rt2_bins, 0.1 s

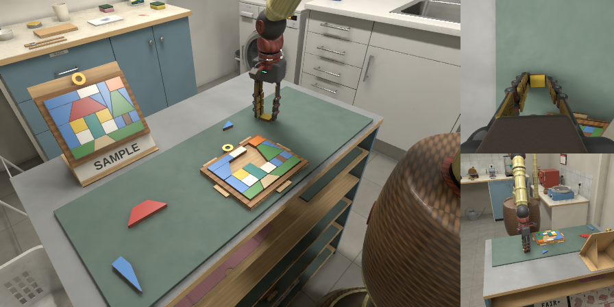R 599 -199 36, 0 0 -100, -100 -2 0, 44. Camera 205 543 545, 46 -62 -63, -82 -57 -4

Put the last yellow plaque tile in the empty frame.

0 128 128 128 128 128 128 196
